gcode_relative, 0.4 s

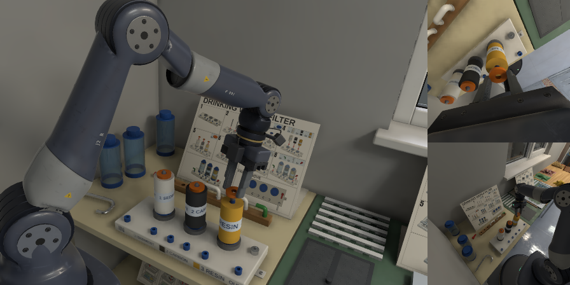R 440 -201 201, -25 9 -96, -34 -94 0, 36. Base. Camera -217 -490 686, 79 42 -45, 50 -87 6

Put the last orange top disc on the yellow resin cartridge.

G91 G1 X0.3 Y0.7 Z-19.2 A-0.2 B-0.4 C0.0 S26.0
